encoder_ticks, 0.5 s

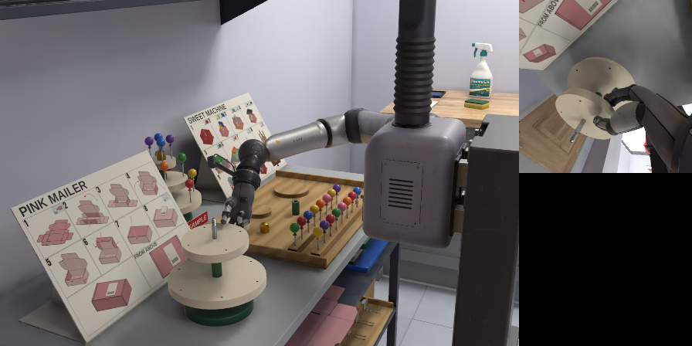R joints 79 52 92 109 121 52 -55, 431 32 168, -12 99 -7, -2 -7 -100, 23, tips 12 31 104, 20 66 105, 5 66 105, -8 36 47. Torso joints 830. Base. Camera -163 1025 676, 43 -84 -32, -90 -44 -3
2945,2645,3090,3290,3421,2642,1426,23,12,31,104,20,66,105,5,66,105,-8,36,47,830,0,0,2048

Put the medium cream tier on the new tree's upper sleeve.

2898,2635,3077,3270,3399,2613,1392,36,12,18,104,19,65,105,5,67,105,-8,34,55,830,0,0,2048
